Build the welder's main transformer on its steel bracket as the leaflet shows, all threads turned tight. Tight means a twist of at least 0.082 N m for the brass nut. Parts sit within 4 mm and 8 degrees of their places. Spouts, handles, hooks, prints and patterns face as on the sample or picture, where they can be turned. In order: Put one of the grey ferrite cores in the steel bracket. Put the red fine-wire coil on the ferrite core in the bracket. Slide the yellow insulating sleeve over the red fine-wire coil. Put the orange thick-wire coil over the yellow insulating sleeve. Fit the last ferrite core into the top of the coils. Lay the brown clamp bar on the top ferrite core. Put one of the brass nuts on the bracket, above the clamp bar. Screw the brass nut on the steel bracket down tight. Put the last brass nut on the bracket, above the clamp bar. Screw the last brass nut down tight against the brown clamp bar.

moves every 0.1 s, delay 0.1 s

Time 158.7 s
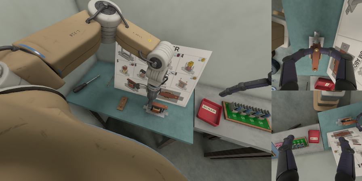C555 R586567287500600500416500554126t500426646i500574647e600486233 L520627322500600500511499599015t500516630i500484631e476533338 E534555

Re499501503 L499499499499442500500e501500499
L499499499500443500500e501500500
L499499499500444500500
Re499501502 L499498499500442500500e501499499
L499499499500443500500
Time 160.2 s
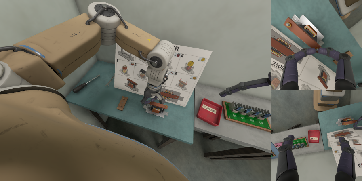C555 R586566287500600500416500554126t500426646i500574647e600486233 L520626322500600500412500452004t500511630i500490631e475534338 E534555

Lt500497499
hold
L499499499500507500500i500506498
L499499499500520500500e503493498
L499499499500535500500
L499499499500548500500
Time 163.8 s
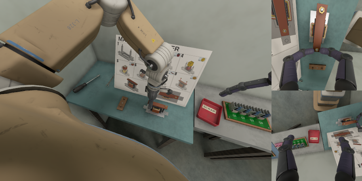C555 R586566287500600500416500554126t500426646i500574647e600486233 L520626322500600500484500401014t500516630i500485631e482517331 E534555

L499499499500480500500
L499499499500465500500
L499499499500453500500
L499499499500446500500
L500499499501442500500
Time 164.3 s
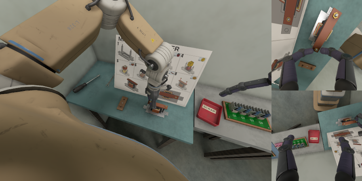C555 R586566287500600500416500554126t500426646i500574647e600486233 L520627322500600500527500404016t500516630i500484631e481520333 E534555

L499499499500443500500
L499499499500443500500
L499499499500443500500
L499499499500443500500e497509503
L499498499500443500500
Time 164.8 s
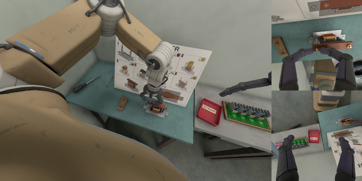C555 R586566287500600500416500554126t500426646i500574647e600486233 L520627321500600500596500473016t500516630i500484631e478526336 E534555

L499498499500443500500
L500499499500443500500
L500499499500443500500
L499499499500442500500
L499499499500443500500e500504501
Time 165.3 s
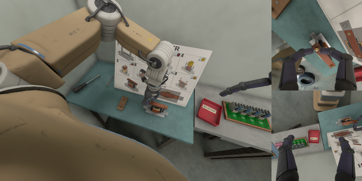C555 R586566287500600500416500554126t500426646i500574647e600486233 L520626322500600500573500568016t500516630i500484631e476531337 E534555

L499499499500442500500e501500500
L499499499500443500500
L499499498500443500500e501501499
L499498499500443500500
L499498499500442500500e502496499
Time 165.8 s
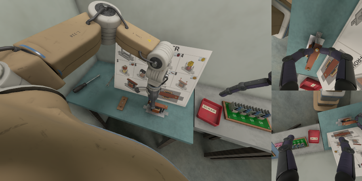C555 R586566287500600500416500554126t500426646i500574647e600486233 L520627321500600500481500598016t500516630i500484631e476533338 E534555

L499500499499442500500
Re499501502 L500499500500442500500e501499499
L499499499500442500500e501499500
L499498499500443500500e501498500
L499499498499443500500e500500500
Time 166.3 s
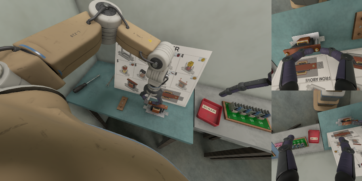C555 R586566287500600500416500554126t500426646i500574647e600486233 L520627322500600500406500535016t500516630i500484631e476532337 E534555

L499498499500447500500t500494500i500506500
L499499499500456500500e500504501
L499499499500470499500
L499499499500486500500t500496500i500506499
L499499499500496500500t500502500i500503500
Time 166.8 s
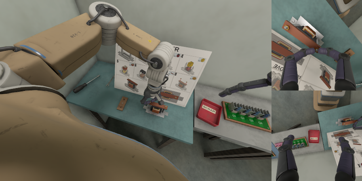C555 R586567287500600500416500554126t500426646i500574647e600486233 L520628321500600500411500455005t500511630i500489631e476534338 E534555

Lt500500499i500505497
Lt500499498i500506496
L498499499500508500500t500497498i500506496
L498499499500521500500i500506497
L498499499501535500500t500496499i500507497
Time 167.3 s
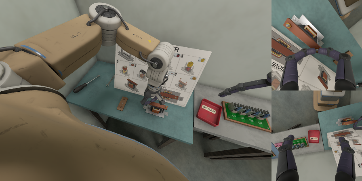C555 R586567287500600500416500554126t500426646i500574647e600486233 L520627321500600500411500455004t500511629i500490631e475534338 E534555

L499499499501547500500t500496498i500508496
L499499499500554500500e504490497
L499499499500557500500t500495497i500510495
L499499499500558500500i500510494e504488497
L499499499500558500500
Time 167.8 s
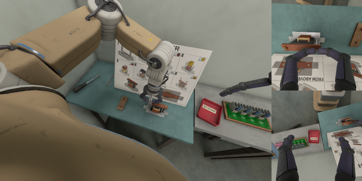C555 R586566287500600500416500554126t500426646i500574647e599486233 L520626322500600500406500534004t500511630i500490631e477529337 E534555

L499499499500558500500t500493496i500512493
L499499499500557500500e506490495
L499499499500557500500
L499499499500557500500
L499499499500558500500e506489494
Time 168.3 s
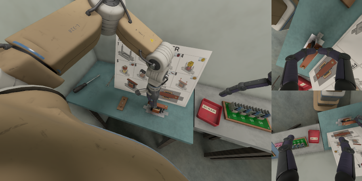C555 R586567287500600500416500554126t500426646i500574647e600486233 L520627321500600500479500598004t500511630i500490631e479524335 E534555

L499499499500558499500
L499499499500558499500e503496497
L500499499501557500500
L500499499501557500500e501501500
L500499499500556500500
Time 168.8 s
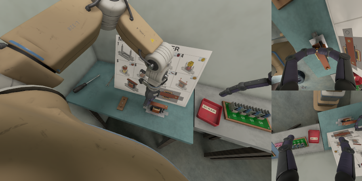C555 R586566287500600500416500554126t500426646i500574647e600486233 L520627322500600500573500568004t500511630i500490631e481520333 E534555

L500499499500558500500e499505502
L500499498500558500500
L500499498500557499500e498503502
L499499498500556500500
L499499498500557500500e501503500
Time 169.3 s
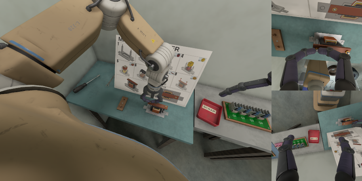C555 R586567287500600500416500554126t500426646i500574647e600486233 L520627322500600500596500474004t500511630i500490631e481520333 E534555

L499499498500558500500
L499499498500557500500e499501501
L499499498500557500500
L499499498500552500500t500496498i500507497
L499499498500544500500t500501500i500501500
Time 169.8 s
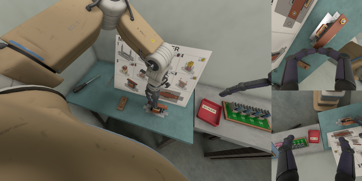C555 R586567287500600500416500554126t500426646i500574647e600486233 L520627322500600500529500404004t500511630i500490631e481519333 E534555

L499499498500529500500t500502500i500498500
L499499498500515500500t500505500i500496500
Li500495500
L499499499
Li500497500
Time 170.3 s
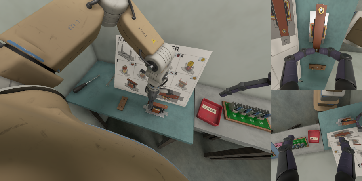C555 R586566287500600500416500554126t500426646i500574647e600486233 L520627321500600500483500401011t500515630i500487631e483517331 E534555

L499499500500492500500
L499499499500479500500
L499499499500465500500
L499499500500453500500
L499499500500446500500
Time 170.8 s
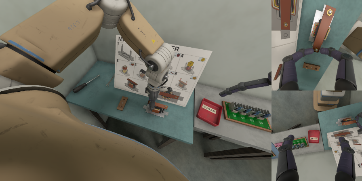C555 R586567287500600500416500554126t500426646i500574647e600486233 L520627321500600500511500401015t500516630i500484631e482519332 E534555

L499499499500443500500
L499499499500443500500
L499498499500442500500
L499498499500443500500
L499499499500443500500
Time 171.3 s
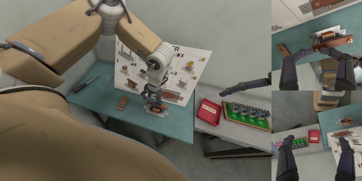C555 R586566287500600500416500554126t500426646i500574647e600486233 L520627322500600500589500454015t500516630i500484631e479525335 E534555

L499499499501443500500e500509501
L499499499500442500500
L499499499500443500500
L499500499500443500500
L499499499500443500500
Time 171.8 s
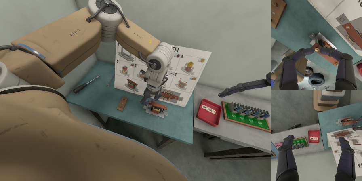C555 R586568287500600500416500554126t500426646i500574647e600486234 L520628322500600500585500552015t500516630i500484631e476531337 E534555

L499498499500442500500e499505501
L499498499500442500500e501499500
L500499499500443500500
L500499499500443500500e502499499
L499499499500443500500
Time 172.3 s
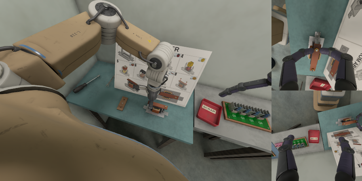C555 R586567287500600500416500554126t500426646i500574647e600486233 L520627322500600500501500600015t500516630i500484631e476534338 E534555

L499498499500443500500e501499500
L499499499499442500500e500500500
L499499499500443500500
L499499499500442500500e501500500
L499499499500444500500
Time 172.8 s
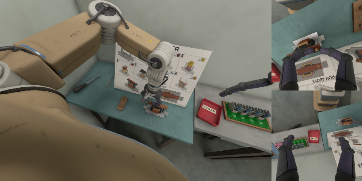C555 R586567287500600500416500554126t500426646i500574647e600486233 L520627322500600500415500553015t500516630i500484631e476534338 E534555

L499498499500443500500e501498500
L499499499500448500500t500494500i500506499e501499500
L499499499500456500500
L499499499500469500500
L499498499500485500500t500497500i500505500
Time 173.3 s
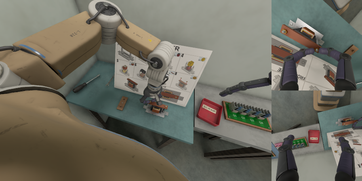C555 R586566287500600500416500554126t500426646i500574647e600486233 L520627321500600500407500464007t500512630i500488631e476533338 E534555

Lt500501499i500502499
L499499499t500499498i500505497
hold
Lt500497498i500506497
L498499499500503500500t500496498
L498499499500514500500i500507496
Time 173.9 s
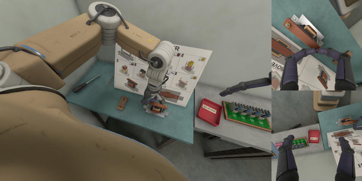C555 R586566287500600500416500554126t500426646i500574647e599486233 L520626322500600500412500452004t500511629i500490630e476534338 E534555

L499499499500527500500t500495498i500508496e503493499
L499499499500541500500i500509495
L499499499500552500500t500494497i500510495
L499499499500557499500i500511494
L499499499500558499500e503489497
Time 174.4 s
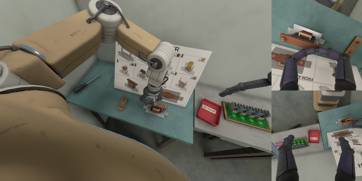C555 R586567287500600500416500554126t500426646i500574647e600486233 L520627322500600500400500503004t500511629i500490630e477532337 E534555

L499499499500558500500t500493496i500512493
L499499499501557500500
L499499499501557500500
L499499499500558500500e505489496
L499499499500558500500
